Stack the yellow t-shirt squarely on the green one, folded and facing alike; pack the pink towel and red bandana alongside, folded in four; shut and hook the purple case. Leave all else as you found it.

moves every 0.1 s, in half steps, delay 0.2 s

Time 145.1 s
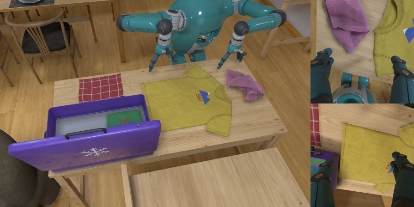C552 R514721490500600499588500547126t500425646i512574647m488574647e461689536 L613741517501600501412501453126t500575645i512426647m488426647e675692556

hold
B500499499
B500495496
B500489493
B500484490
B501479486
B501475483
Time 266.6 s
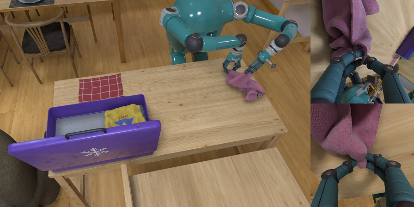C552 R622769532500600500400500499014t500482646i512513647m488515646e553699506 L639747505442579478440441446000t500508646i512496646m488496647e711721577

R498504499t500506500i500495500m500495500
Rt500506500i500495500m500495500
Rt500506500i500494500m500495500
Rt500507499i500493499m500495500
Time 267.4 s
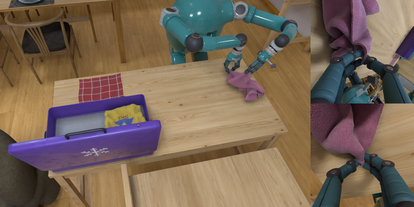C552 R623769532500600500400500499001t500488647i512507648m488507648e553699506 L639747505442579478440441446000t500508646i512496646m488496647e711721577

R498504499t500533480i500473485m500477486
Rt500535477i500471483m500475484
hold
hold
Rm500476485
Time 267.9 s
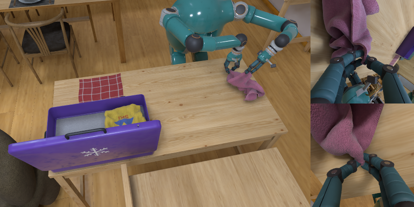C552 R622769532500600500400500499000t500491646i512505648m488504647e553699506 L639747505442579478440441446000t500508646i512496646m488496647e711721577

R498504499
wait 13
R497494501499496502500 L501498498504494500500
R496482500499492502500 L501492496508490501500
R492466499502490501500 L501484496511488500500
R488456498503488499500 L499480497511486500500
R487456495499482497500 L499478497511484500500
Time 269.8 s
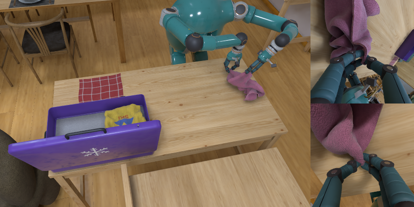C552 R622767532499600500400499496000t500491646i512505648m488504647e553698506 L639746504443579479443443441000t500508646i512496646m488496647e711720577

R486464492497476497500 L500480500511484500500
R483468494500472496500 L500480500510484502500
R478466490500470496500 L498478499510484502500
R473462487500470496500 L496476499510486502500
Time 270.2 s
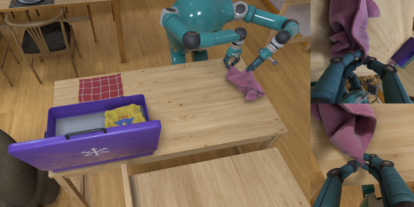C552 R619758530501600499402501481000t500491646i512505648m488504647e549694506 L639742504446581479450448431000t500508646i512496646m488496647e710718575

R470460484498472495500 L496474499511486500500e495478490
R468460483498474495500 L496472499511486500500
R468460483500474496500 L496470499508486501500
R468462483499474497500 L496474499508486501500
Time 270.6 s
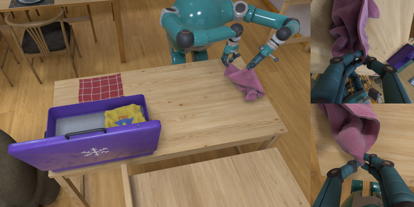C552 R613750527506600498408505460000t500491646i512505648m488503646e540690504 L638736504448583479458454422000t500507646i512496646m488497647e710714573

R468462483497474497500 L496474499508486501500
R470462484494472498500 L496474499506486500500
R470464482493472497500 L494474500504486500500
R469464480493474497500m500476486 L494476500504486500500
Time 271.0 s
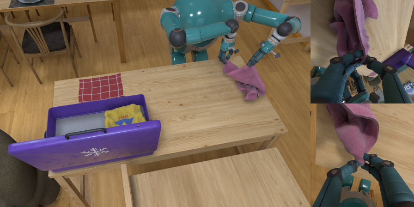C552 R606741524509600498418506443000t500491646i512505648m488503646e531688503 L638730503449583478467458415000t500507646i512496646m488497647e709711571

R467464479492474499500 L492476499504486500500
R466464476492476499500 L492476499504488500500
R466464476494476498500 L491476501504488500500
R466464476494478498500 L491476501504488501500
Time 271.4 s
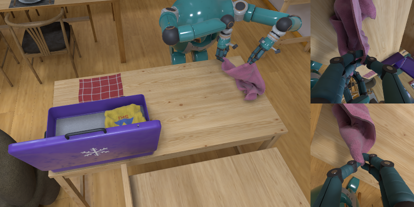C552 R599734519511599494431503428000t500491646i512505648m488503646e522685503 L636725503452584476476461411000t500507645i512496646m488497647e708707569

R468464477494478500500 L489476500504488501500
R468464477492478499500e460486510 L489474500504488500500
R466464476493478497500 L491476501504488500500
R464466476494478498500 L489476500504488500500
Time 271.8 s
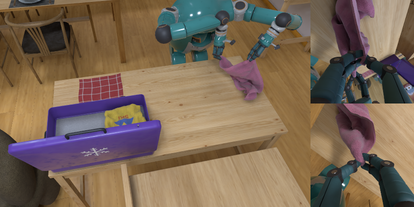C552 R592726514514599491444500417000t500491646i512505648m488503646e513683504 L634720503454585474484463408000t500507645i512496646m488497647e706705567

R467466475494476500500 L489474500504488500500
R467466475492476499500 L489474500504488500500
R467466475493476497500 L489474500504488501500
R466466476493476497500t500533479 L487474499504488501500
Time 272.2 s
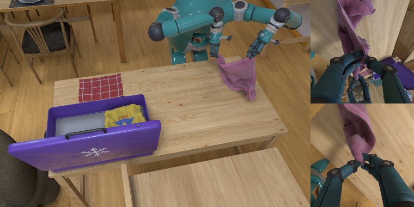C552 R585718509517598488459496409000t500491646i512505648m488503646e505682507 L632714503457586473493467406000t500507645i512496646m488497647e704701564

R468464477492478499500 L487474499503488499500
R469466475491480501500 L487474499503488499500
R467464475489480500500 L487472499500486500500
R467466475489480500500 L487472499500486500500
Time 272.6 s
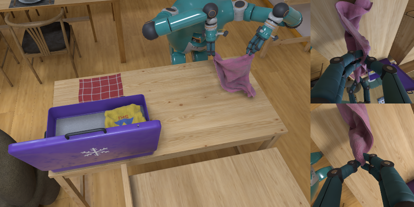C552 R578711504521597486475491404000t500491646i512505648m488503646e497682509 L630709503460587471501468405000t500507645i512496646m488497647e702698561

R467466475490480498500 L485472501501488498500
R467466475490478498500e470494516 L485472501503488499500
R467466475489478500500 L483470500503486499500
R467466475489478500500 L483470500500486500500
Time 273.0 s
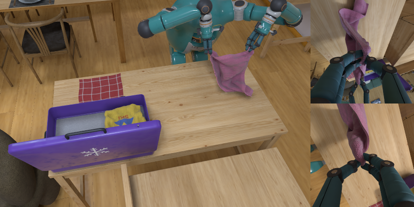C552 R571703498524595482490484402000t500492646i512505648m488503646e491681511 L627703503463587467510469405000t500507645i512496646m488497647e699694558

R467466475489478500500 L484470498500486500500
R468466473489478500500 L484470498501486498500
R469468473490478498500 L483470500503486499500
R474474477490482498500 L485476499502488501500
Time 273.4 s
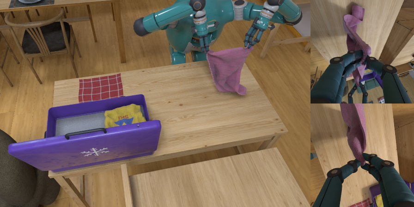C552 R564696492528594478506476403000t500492646i512505648m488503646e486680514 L623696502467588464520470407000t500507645i512496646m488497647e695689556

R482482485492488499500 L489482500500492500500
R490490492496494500500 L496490500
L498496499500498500500
hold
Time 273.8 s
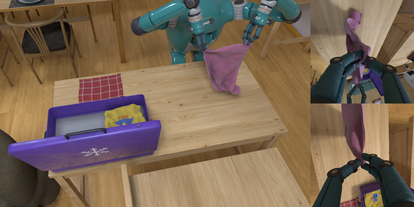C552 R559691488531592476517470406000t500492646i512505648m488503646e483681516 L621691502470588463526470408000t500507645i512496646m488497647e691684553

hold
hold
R501490498496500499500 L501490498496498499500
R500478496493500497500 L500480496492498499500
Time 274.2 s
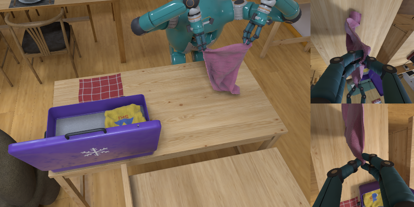C552 R559690488531592476517469406000t500492646i512505648m488503646e482681516 L620691502471588463527470408000t500507645i512496646m488497647e690684553

R497466492488502498500 L497466492488498498500
R496458488484502496500 L496458488484498496500
R495454485482502495500 L497454486482496495500
R495456485482502495500 L497454486482496497500
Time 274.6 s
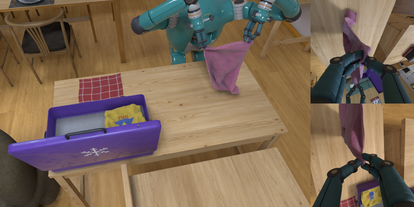C552 R559685486532590470516463408000t500492646i512505648m488503646e483679517 L620686500472586456528464411000t500507645i512496646m488497647e689682553

R496456483482502495500 L498454484482496497500
R498454484482502495500 L498456482482496497500
R496454481481502495500e498484510 L498456482481496495500
R497456480479504494500 L496456481481496495500
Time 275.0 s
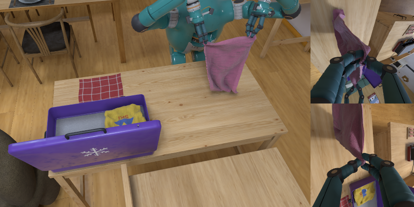C552 R558675482535584458513451414000t500492646i512505648m488503646e483677518 L620676497476580445529451417000t500507645i512496646m488497647e686677553

R495458479479504494500 L496456481479494494500
R498460478479502494500 L497458480479494494500
R498460476479502494500 L498460476479496494500
R498462478478502496500 L498460476481496495500
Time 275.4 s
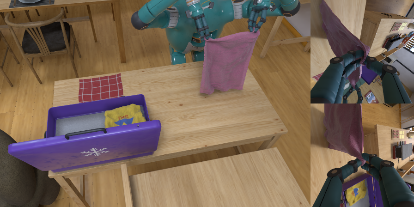C552 R557666478537575445509438422000t500492646i512506648m488503646e483674519 L619666492481572433529439426000t500507645i512496646m488497647e683673553

R501468481482502495500 L499468480482496495500
R499478485488502498500 L499478487486496497500
R501488492 L500490494
L501496498
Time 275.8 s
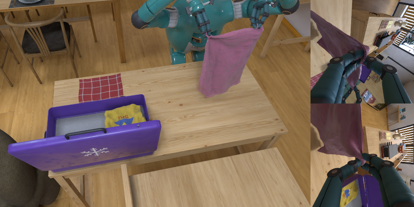C552 R557658473539565435505428431000t500492646i512506648m488503646e483673520 L619659487486563424528429436000t500507645i512496646m488497647e681670552

R500500500498500499500
hold
hold
hold
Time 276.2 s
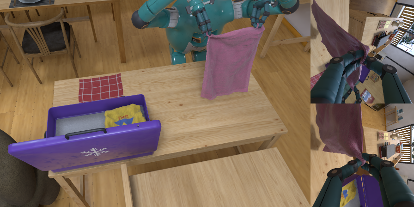C552 R558657472539564434505427432000t500492646i512506648m488503646e483673520 L619658487486562422529427437000t500507645i512496646m488497647e680669552

R507500494 L508502495498500499500
R515498489 L516502487
R527498480498502499500 L527502480498500499500
R533498476496502499500 L533504474496500499500
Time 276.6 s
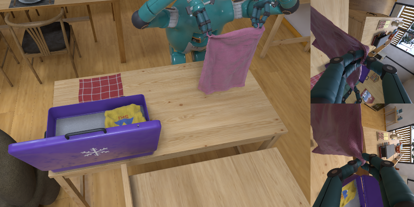C552 R558657472539564434505427432000t500492646i512506648m488503646e484673520 L620658486487561422528427438000t500507645i512496646m488497647e680670553

R534498472496500499500 L534504472
R534498472496500499500 L534504472496498499500
R532500472494502498500 L533506470494498500500
R532500472494502500500 L533508470494498500500
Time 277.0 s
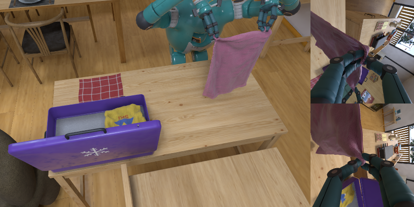C552 R565656466539562432504425434000t500492646i512506648m488503646e489672517 L627659480487560421528426439000t500507645i512496646m488497647e683672553

R529500468494500500500 L529508468494500498500e513510505
R524500466 L525510467496500499500
R518506464 L521512463
R519514462498502499500 L519516462
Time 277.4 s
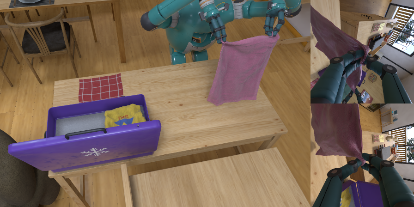C552 R572656460539559430503423437000t500492646i512506648m488503646e495672514 L633660474488557419527423442000t500507645i512496646m488497647e686675554

R515522465 L515518467
R509528476500500500500 L511524476
R503530499506498502500 L504530495504500501500
R495532518510498502500 L496530516508502501500
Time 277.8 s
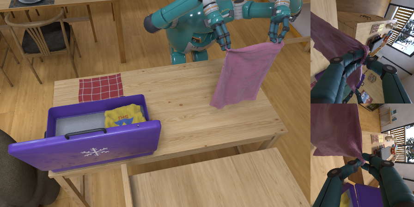C552 R575660452539559429502422437000t500492646i512506648m488503646e499673512 L637664466488557419528423442000t500507645i512496646m488497647e686677553

R493528529510498502500 L493530529510502502500
R492528531508500501500 L493528534510502502500
R492528531509500504500 L494528532510502502500
R492530531511498504500 L495528530512502502500
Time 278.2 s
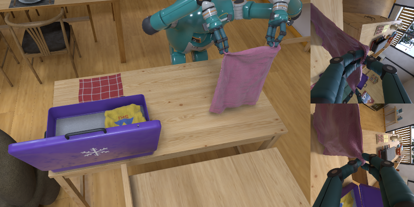C552 R575666456539564433504427432000t500492646i512506648m488503646e497676511 L636671470487561422528427438000t500507645i512496646m488497647e689680553

R493528534514498503500 L492530531512502502500
R492526533514498503500 L492528533512502502500
R492526533512498502500 L493526534513502501500
R493526534510498502500 L494526532513502501500
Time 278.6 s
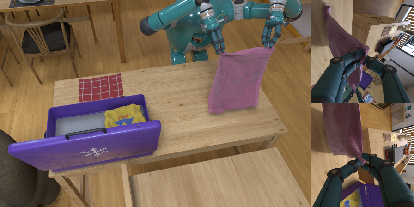C552 R573673463538570439507433426000t500492646i512506648m488503646e494677512 L635677477484567427528433432000t500507645i512496646m488497647e691682555

R493526534512498502500 L492528531512502502500
R492524531511498504500 L492526531510502502500
R495516519 L497514520
R498506506502500501500 L500504506502500501500
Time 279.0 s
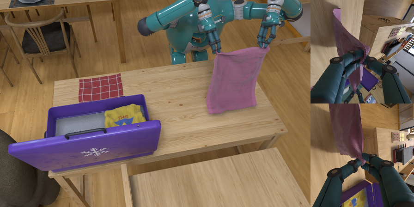C552 R572678471537575446509439421000t500492646i512506648m488503646e491679513 L633683484483573434528439426000t500507645i512496646m488497647e693683557

R500500500
L500500500502500501500
hold
hold
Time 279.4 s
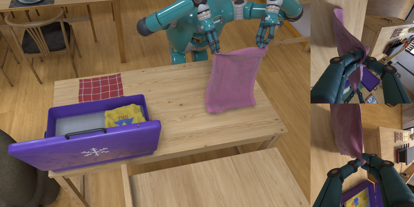C552 R571680472537577447509440420000t500492646i512506648m488503646e490679513 L633684486482574435528440425000t500507645i512496646m488497647e694684557

R498508510504500501500e493494506 L498508510504500501500
R495518524508500501500e489498506 L496520522508500501500
R492524531512498502500 L494526532510502502500
R492528533514498503500 L492528533514502503500
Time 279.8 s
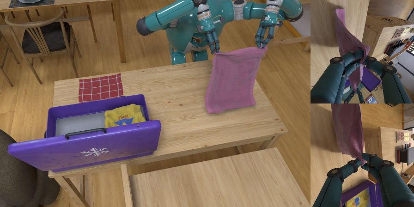C552 R571681474536578449510442419000t500492646i512505648m488503646e490679513 L632686487482575437528442423000t500507645i512496646m488497647e694684557

R492528531514498503500 L492528531516502502500e507498509
R492528531514498503500 L495528530515502501500e507500509
R494526532514498503500 L494528532514504503500
R494528532516498504500 L494530532514504503500
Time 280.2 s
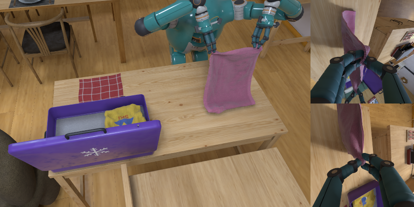C552 R569687481535583457512450414000t500492646i512505648m488503646e487680514 L631692494480581444528450418000t500507645i512496646m488497647e696685559

R492528531516498504500 L494528532515502501500
R492528531514498503500 L492528531515502501500
R492526531514498503500 L492528531514502503500
R494528532514498503500 L494528532516502504500
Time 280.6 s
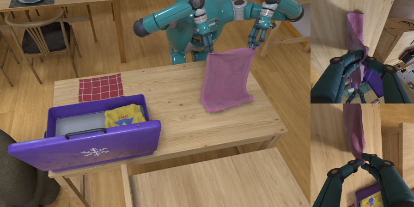C552 R568693488534588466514460409000t500492646i512505648m488503646e485681514 L629698502477585453527459413000t500507645i512496646m488497647e698686561

R494528532514498503500 L494528532514502503500
R492528531514498503500 L492528531514502503500
R492528531514498503500 L492528531514504503500
R494528532511498504500 L494528532512504502500
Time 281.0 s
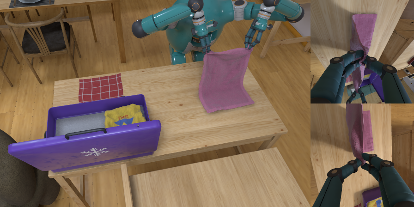C552 R566699495532591475516469406000t500492646i512505648m488503646e483683515 L628704509474589462527469409000t500507645i512496646m488497647e699688562

R493526534511498504500e486500508 L494528532512502502500
R492526533512498502500e488500508 L494528532512502502500
R492528531512498502500 L492528531513502501500
R492528531512498502500 L492528531513502501500
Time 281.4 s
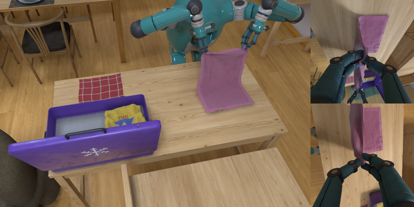C552 R565706502530594484518478404000t500492646i512505648m488503646e481685516 L626710516472591471525478406000t500507645i512496646m488497647e701690563

R492528531512498502500 L495530530512502502500
R494528532512498502500 L494528532512502502500
R496524528510498502500 L494524528510502502500
R495516519508500501500 L495518519508502501500
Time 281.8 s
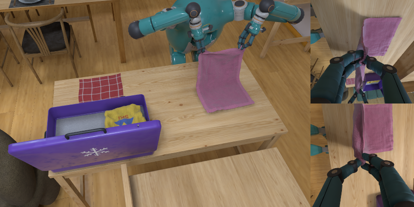C552 R563712509528596492520486403000t500492646i512505648m488503646e479686517 L625717523470593479524486404000t500507645i512496646m488497647e703692565

R496510511506500502500 L498510510
L500504504502500501500
hold
hold
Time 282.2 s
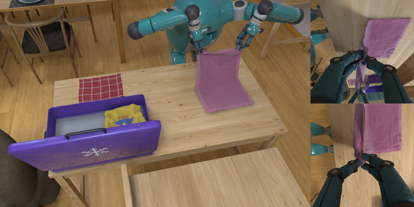C552 R562715513527596497520492402000t500492646i512505648m488503646e477688517 L624720527469594484523491403000t500507645i512496646m488497647e704694565

hold
R501508498 L502508501502500501500
R501518496502498501500 L504516501504500501500
R502528490504496501500 L506522500504498500500
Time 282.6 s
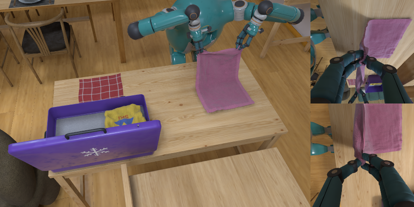C552 R562715513527596497520492402000t500492646i512505648m488503646e477688517 L624720527469594484523491403000t500507645i512496646m488497647e704694566

R504532484 L508526497504498500500
R506534479502498501500 L507528492504498500500
R508530473502498501500 L508526486504498500500
R508524469 L509522478
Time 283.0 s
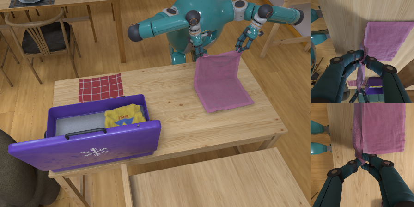C552 R563721511526596500522493403000t500492646i512505648m488503646e477690516 L625725527469594487524494403000t500507645i512496646m488497647e705696567

R509520465499498502500 L509518471501498498500
R509518465e512508490 L511516466
R509518465e509504493 L512514464501498498500
R510516463 L512514464
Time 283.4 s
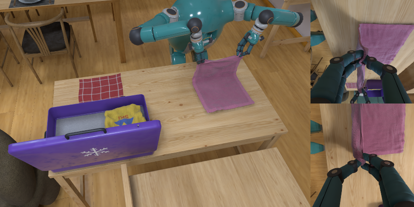C552 R565726504526597501524494403000t500492646i512505648m488503646e480694514 L627730522469594488525496403000t500507645i512496646m488497647e705699566

R509516465499498502500 L511514466501500498500
R509520465 L511516466501500496500
R509520465 L511516466
R509520465 L510518468501498498500
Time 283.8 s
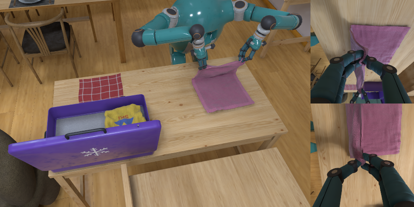C552 R567730496525597501525494403000t500492646i512505648m488503646e482695512 L629733514470595489525496403000t500507645i512496646m488497647e703701563

R510520468501500503500 L512520468503498499500e492504488
R508522467 L512520468503498497500
R508522467501498503500 L511520466
R508522467 L510522468501500498500
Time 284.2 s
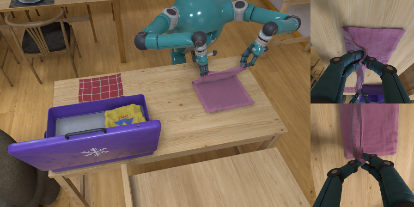C552 R569735489524597502525495403000t500492646i512505648m488503646e486698509 L632737507472595490526498404000t500507645i512496646m488497647e702703560

R508524467 L512522468503500499500
R508524467501500503500 L512522468
R508524469 L510522468503498499500
R510522469501498503500 L512522468503498497500
